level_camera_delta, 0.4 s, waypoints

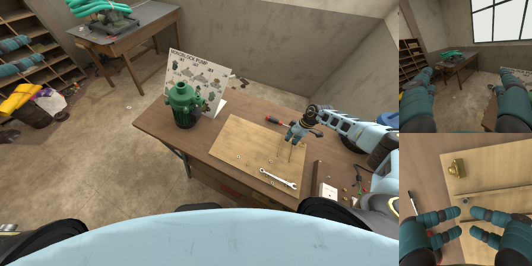R 502 645 374, 0 100 0, -60 0 -80, 12, tips 19 -14 108, 19 14 108, -19 14 108, -19 -14 108. L -456 147 321, -12 7 99, 98 14 11, 112, tips 19 66 131, 19 -66 131, -19 -66 131, -19 66 131. Base. Camera 675, 0 84 54, 100 0 0

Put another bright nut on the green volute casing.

R498528498500488500501t500500501i500500501m500500501r500500501 L500500500500500500500i500500500m500500500 B500500500
